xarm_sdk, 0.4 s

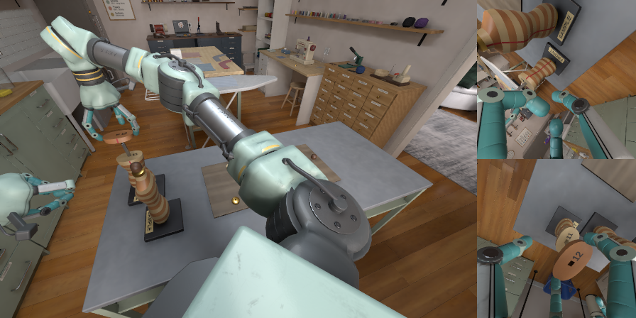R 651 -285 286, 2 -2 -100, -76 65 -3, 93, tips 0 -51 147, 50 26 147, -49 26 147. L 562 -74 243, 24 -59 -77, -29 71 -64, 9, tips 0 0 147, 17 -9 108, -16 -10 108. Base. Head -59 42. Camera 71 -72 597, 38 -63 -67, -85 -52 0
right.set_servo_cartesian([651.1, -285.3, 286.1, -178.3, 0.0, -130.9])
right.set_gripper_position(553)
right.move_thumb(0.0, -51.0, 146.6)
right.move_index(50.1, 26.4, 146.8)
right.move_middle(-48.5, 26.0, 146.8)
left.set_servo_cartesian([561.9, -73.6, 242.6, -140.1, -0.1, -158.0])
left.set_gripper_position(56)
left.move_thumb(0.0, -0.1, 146.9)
left.move_index(16.6, -9.4, 108.4)
left.move_middle(-16.2, -9.5, 107.9)
base.move(0.0, 0.0, 0.0)
head.move(-58.8, 42.1)

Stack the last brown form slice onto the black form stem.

right.set_servo_cartesian([650.7, -285.5, 242.5, -178.3, 0.1, -130.9])
right.set_gripper_position(464)
right.move_thumb(0.0, -50.9, 146.6)
right.move_index(44.1, 25.0, 146.9)
right.move_middle(-42.4, 24.9, 146.8)
left.set_servo_cartesian([561.6, -73.8, 242.7, -140.1, -0.2, -158.0])
left.set_gripper_position(57)
left.move_thumb(0.0, 0.1, 147.0)
left.move_index(16.5, -9.8, 108.2)
left.move_middle(-16.2, -9.5, 108.3)
base.move(-0.1, -0.1, 0.0)
